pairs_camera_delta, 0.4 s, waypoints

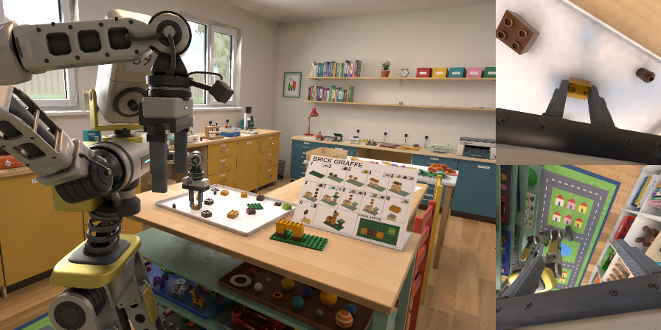R -123 15 532, -4 98 21, -5 21 -98, 110. L -229 177 1466, -3 98 21, -92 -11 37, 31. Base. Camera 514, 4 -98 -21

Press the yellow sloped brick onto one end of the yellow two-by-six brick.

L: position x=+21 y=-40 z=-24 rotation rx=+0.1 ry=-3.6 rz=-0.8 grip=-31
